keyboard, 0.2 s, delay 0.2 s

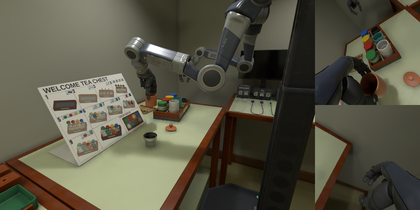R 208 213 1295, 0 100 0, -75 0 66, 30, tips 15 24 124, 24 70 125, 6 70 125, -10 40 66, -22 39 60. L -38 194 775, 1 100 -1, -26 -1 -97, 48, tips 15 -15 124, 24 -79 125, 6 -78 125, -10 -43 56, -22 -42 51. Base. Camera 368, -1 30 95, 100 3 0

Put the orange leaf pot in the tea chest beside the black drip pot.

L> d20 w34 e8 x15
